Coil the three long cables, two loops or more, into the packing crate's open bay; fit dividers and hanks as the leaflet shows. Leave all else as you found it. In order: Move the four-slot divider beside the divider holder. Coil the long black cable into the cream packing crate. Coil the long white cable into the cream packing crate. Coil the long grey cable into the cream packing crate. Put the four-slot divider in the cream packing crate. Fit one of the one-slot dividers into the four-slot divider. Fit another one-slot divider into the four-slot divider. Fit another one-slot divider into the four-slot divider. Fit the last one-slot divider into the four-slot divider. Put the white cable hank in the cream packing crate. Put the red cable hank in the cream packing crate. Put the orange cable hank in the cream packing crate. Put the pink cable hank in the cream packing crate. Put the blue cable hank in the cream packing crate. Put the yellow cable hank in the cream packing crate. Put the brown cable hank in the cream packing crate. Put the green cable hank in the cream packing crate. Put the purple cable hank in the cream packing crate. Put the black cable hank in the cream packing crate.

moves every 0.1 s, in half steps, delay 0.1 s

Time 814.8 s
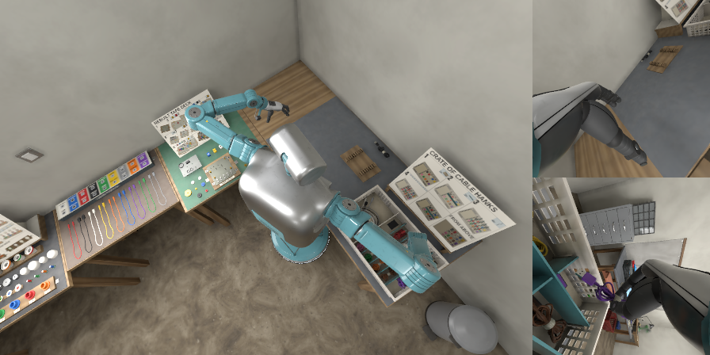C566 R603824244451576457552485416003t515533624i516557625m507545563e587734253 L465781456500600500405500470096t515512623i521394624m504394625e377719421

R498562502
R500544502
R502522502
hold
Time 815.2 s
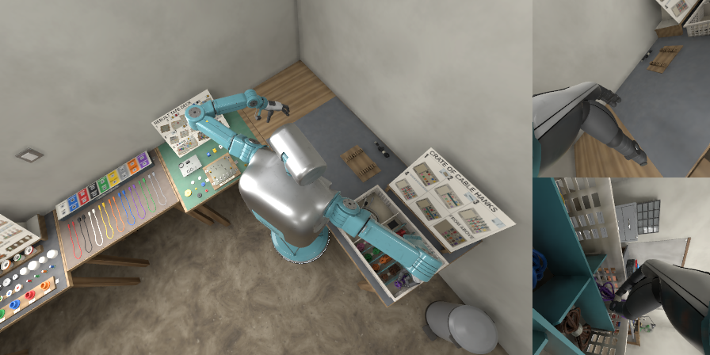C566 R604840243451575456551485416003t515533624i516557625m507545563e593742261 L465781456500600500405500470096t515512623i521394624m504394625e377719422

hold
hold
R500500500
R500500502
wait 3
Rt501504499i501495499
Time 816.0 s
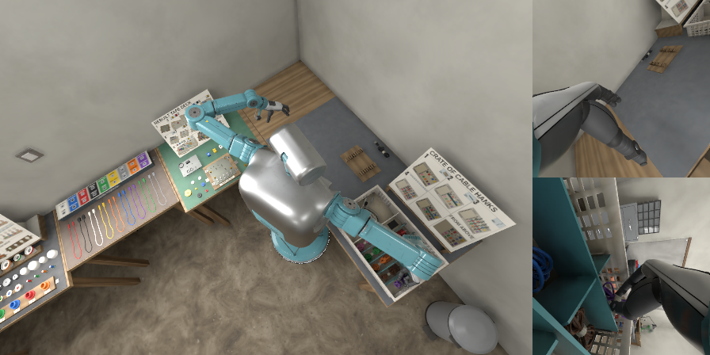C566 R604841244451576457552485416003t515533624i516557625m507545563e594743261 L465781456500600500405500470096t515512623i521394624m504394625e377719422

R498502500t501500500i500499500
Rt500499500i500501500
R500500500t500498500i500502500
Rt500498500
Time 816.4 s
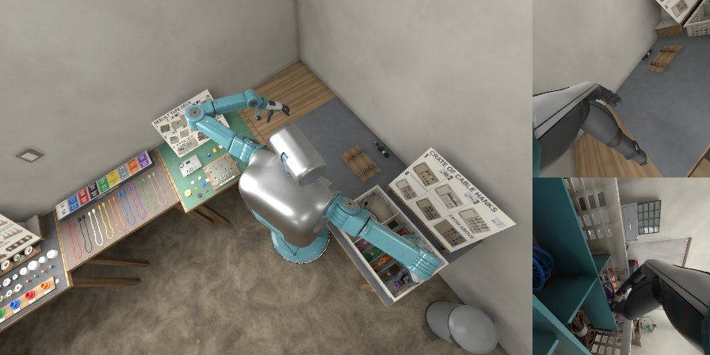C566 R604841244451576457552485416005t515532624i516559626m507545563e594743262 L465781456500600500405500470096t515512623i521394624m504394625e377719422

R500498500t500497500i500502499
R502494502t500490500i499510499m500498503
R506484504t500488501m500499504
R513468509t500488500i499507500m500499507
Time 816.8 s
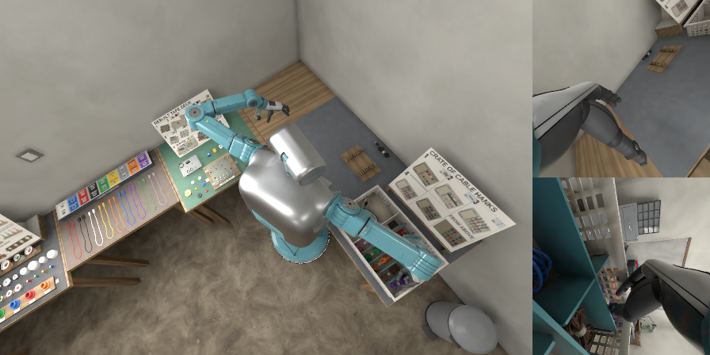C566 R604841244451576457552485416009t515529624i516562625m507545563e594742261 L465781456500600500405500470096t515512623i521394624m504394625e377719422

R517448511t500489501i500506501
R511426511t500498500i500503501m500500503
R501410514t500505500i500501500m500500502e458464451
R491412521i500499500m500500502
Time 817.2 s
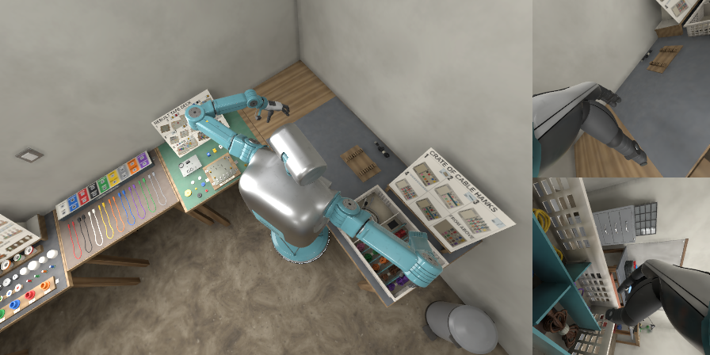C566 R607827246451576457552485416024t515518624i515570626m507544570e590737256 L465781456500600500405500470096t515512623i521394624m504394625e377719422

R488430525m500500502
R493460517t500502500m500500502
R498486506m500500502
hold
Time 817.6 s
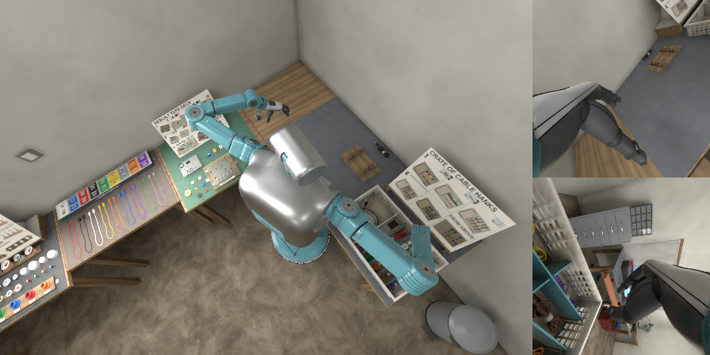C566 R605815250452576457552485416018t515524624i515569625m507544572e583732249 L465781456500600500405500470096t515512623i521394624m504394625e377719422

Rm500500502
B500500501
B501502509
B503505523
B504507539
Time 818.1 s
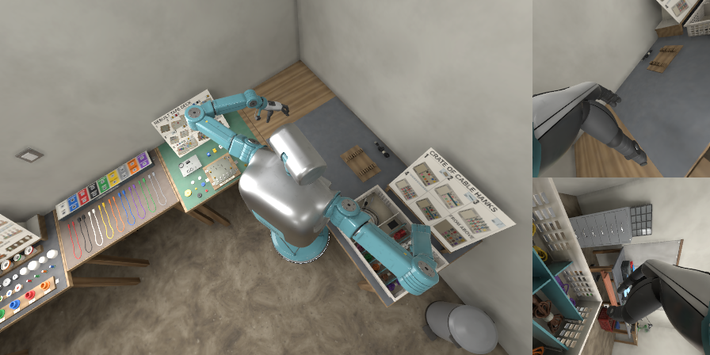C566 R605815251451576456552485416017t515524624i515569625m507543574e584732251 L465781456500600500405500470096t515512623i521394624m504394625e376719421

B505510552
B506512562
B507513567
B507513567
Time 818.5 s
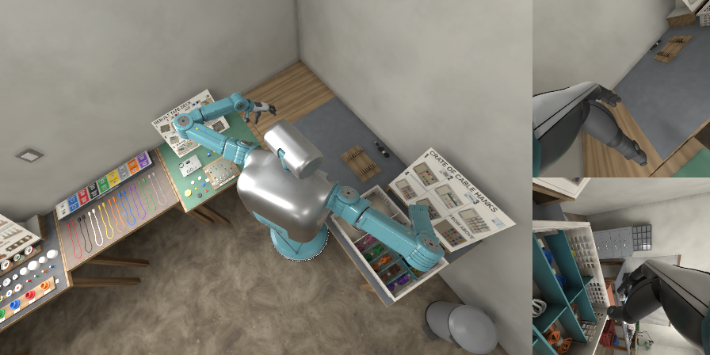C566 R614815276459576449564485425017t515524624i515569625m507543575e593732272 L444781456500600500411500455096t515512623i521394624m504394625e362719409

B507512562
B506510554
B504508543
B503505529
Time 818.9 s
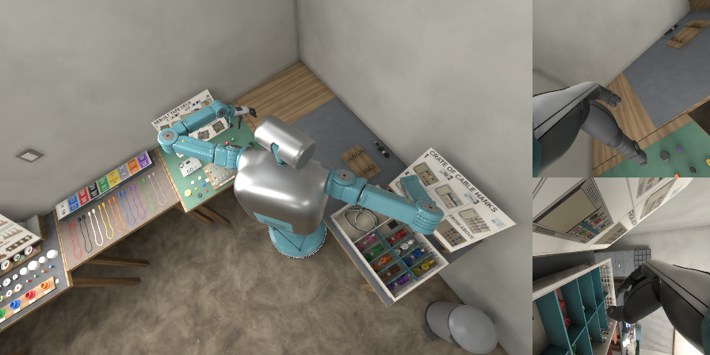C566 R620815309469576442577485439017t515524624i515569625m507543575e601732301 L418781453500600500421501439096t515512623i521394624m504394625e347719391

B501502512
hold
hold
hold
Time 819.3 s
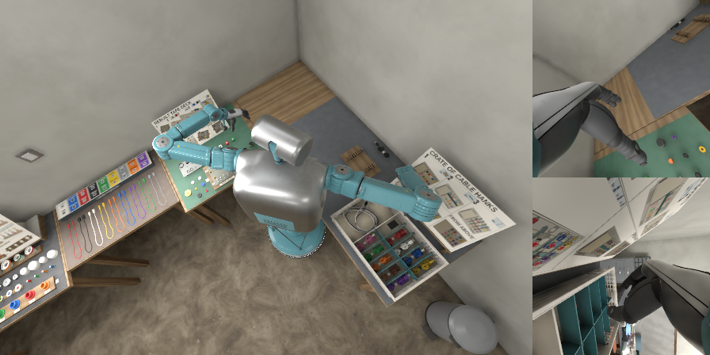C566 R621815318472576441581485443017t515524624i515569625m507543575e602732309 L412781451500600500424500435096t515512623i521394624m504394625e344719385

hold
hold
hold
R486500521508494501500t500501500i500499500
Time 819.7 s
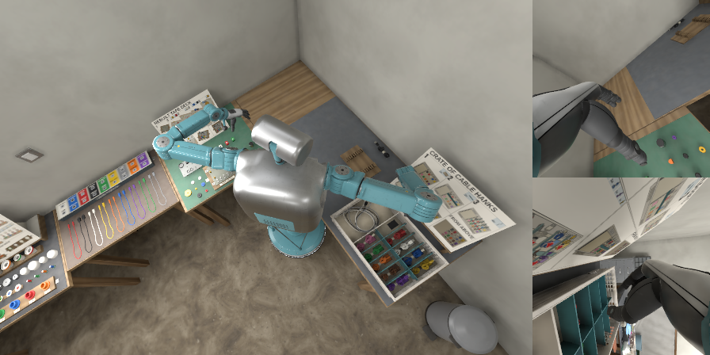C566 R621815317472576441581485443017t515524624i515569625m507543575e602732308 L412781451500600500424500435096t515512623i521394624m504394625e344719385

R471498546516486501500t500503499i500496499m500500499
R455498571524480502500t500501500i500499500m499500500
R446498588530476504500t500502500i500497500m500500499
R443500600534472505500t500505499i500494499m500500498
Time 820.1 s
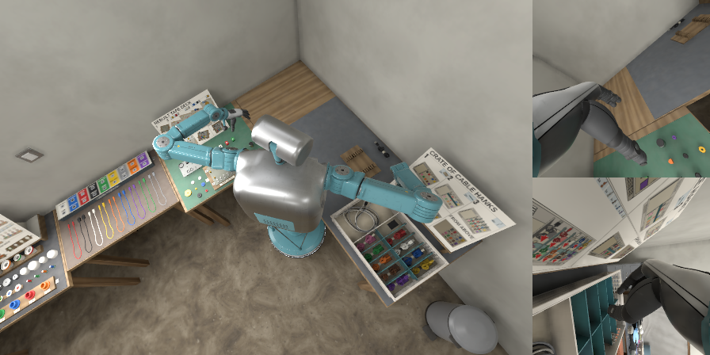C566 R617815324476580445584490447015t515526624i515567625m507543574e601732308 L412781451500600500424500435096t515512623i521394624m504394625e344719385

R446502606536470505500t500500501i500501500m500500501
R452502610536472505500m500500501
R458504611534472505500t500497501
R466508613536472503500
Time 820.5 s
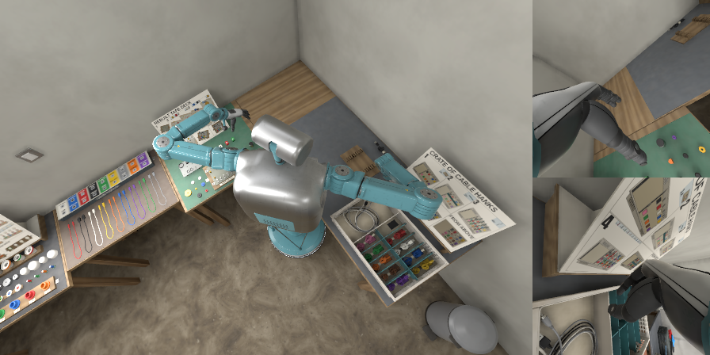C566 R604816349483592465595505468013t515526624i516567625m506543574e603734312 L412781451500600500424500435096t515512623i521394624m504394625e344719385

R472510612536472503500
R480512612534470500500
R488514611534468494500
R498518612533468488500
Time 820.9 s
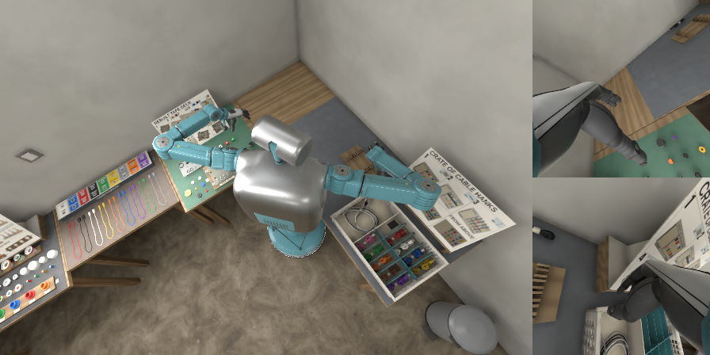C566 R598818374487598486599512491015t515525625i516568625m507543574e606738322 L412781451500600500424500435096t515512623i521394624m504394625e344719385

R510520610533468486500
R520522607533468484500
R530524602533468482500e503516540
R541526599533468482500
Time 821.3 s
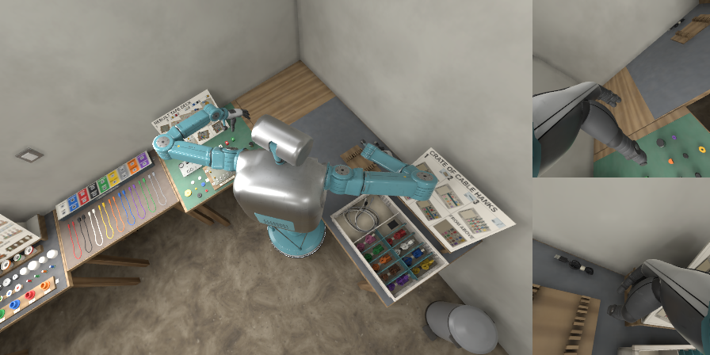C566 R599822399497600507599502517015t515525625i516568625m507543574e608743332 L412781451500600500424500435096t515512623i521394624m504394625e344719385

R551528593531470482500
R554540576527474486500
R553548560521480488500
R543548537512490493500
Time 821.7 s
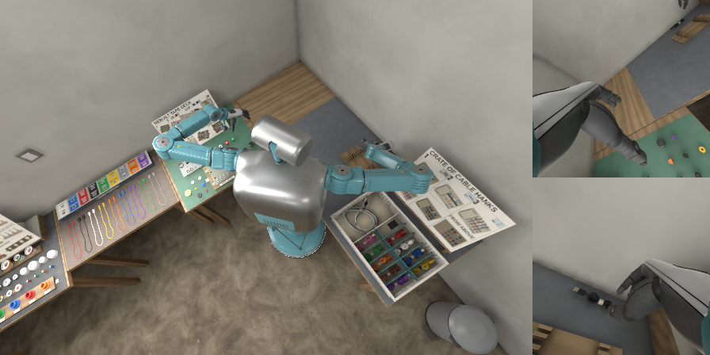C566 R607827417504596527593486535015t515525625i516568625m507543574e608747340 L412781451500600500424500435096t515512623i521394624m504394625e344719385

R532540520
R519524507
hold
hold
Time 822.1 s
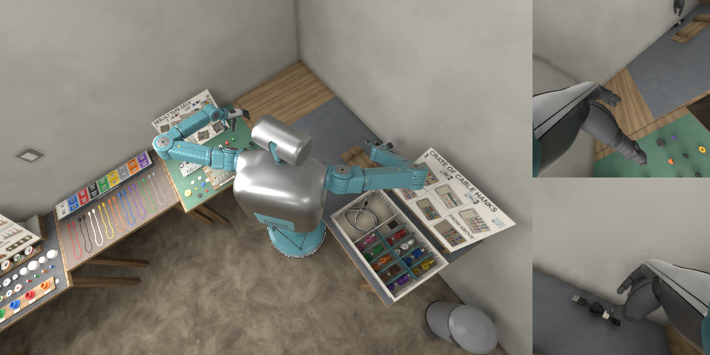C566 R615836425505594534590481540015t515525625i516568625m507543574e607751345 L412781451500600500424500435096t515512623i521394624m504394625e344719385

hold
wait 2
R502500498
hold
R502500500
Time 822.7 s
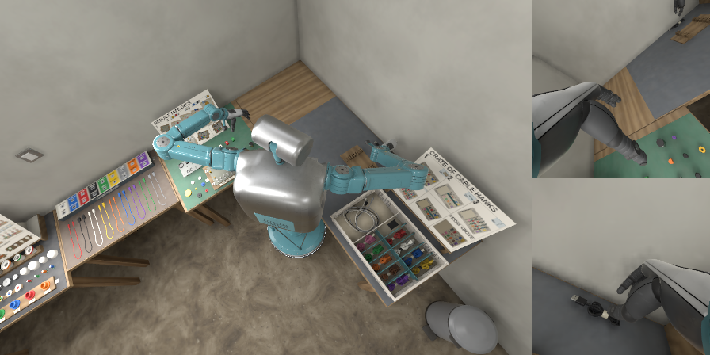C566 R615836425506594534590480539015t515525625i516568625m507543574e607751344 L412781451500600500424500435096t515512623i521394624m504394625e344719385

hold
hold
R504524502500496500500
R510548505500492500500
R510562505500492500500
